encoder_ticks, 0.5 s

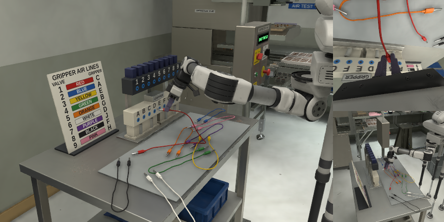R joints -43 105 89 107 -80 -80 -77, 804 -82 153, 43 6 -90, -18 98 -2, 13. Torso joints 688. Base. Camera 346 1189 652, 32 -88 -35, -94 -34 0
1559,3245,3055,3262,1136,1142,1169,13,688,0,0,2048

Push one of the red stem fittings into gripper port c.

1552,3176,3072,3217,1142,1251,1472,0,688,0,0,2048
